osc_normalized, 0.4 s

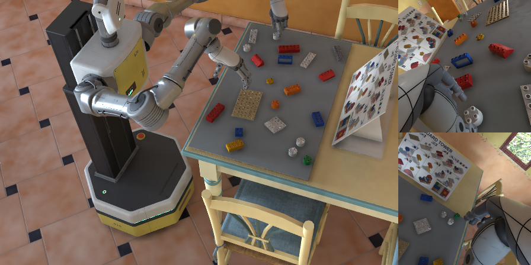R 562 -2 325, 0 0 -100, 100 0 0, 104, tips 9 -10 133, 25 112 135, 7 113 135, -11 113 131. L 532 604 55, 0 0 -100, -67 74 0, 27, tips 14 -21 134, 16 -81 136, 7 -47 80, -11 -44 71. Base. Camera 1070 -1174 1608, -31 55 -78, 91 41 -7

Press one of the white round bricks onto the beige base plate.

[0.000, 0.000, 0.000, 0.000, 0.000, 0.000, -1.00, 0.000, 0.000, 0.000, 0.000, 0.000, 0.000, 0.000, 0.000, 0.000, 0.000, 0.000, 0.000, -0.002, -0.002, -0.113, 0.000, 0.000, 0.000, 0.47, 0.000, 0.000, 0.000, 0.000, 0.000, 0.000, 0.000, 0.000, 0.000, 0.000, 0.000, 0.000, 0.000, 0.000, 0.000]
